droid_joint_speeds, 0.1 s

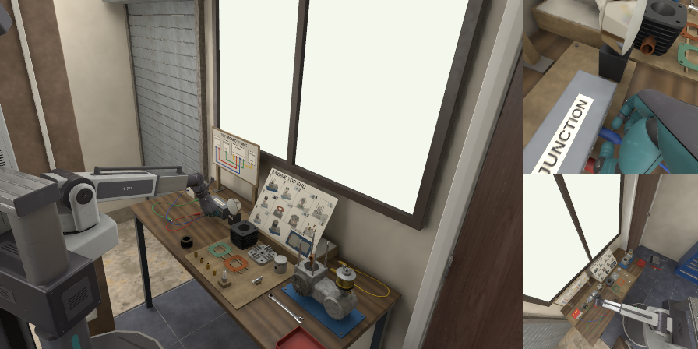R joints 7 72 175 158 62 -50, 734 -146 796, 51 16 -85, -42 -81 -41, 5, tips 18 30 104, 18 66 105, 7 34 80, -9 31 75, -18 31 67. Torso joints 706. Base. Camera -615 -978 1729, 84 35 -40, 40 -92 4

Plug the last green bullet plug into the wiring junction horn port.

[-0.01, 0.06, -0.041, 0.01, 0.06, -0.01, 0.95, 0.000, 0.000, 0.000, 0.000, 0.000, 0.000, 0.000, 0.003, 0.010, 0.000, 0.000, 0.000, -0.004, 0.001, 0.011, 0.000, 0.000, 0.000, 0.00]
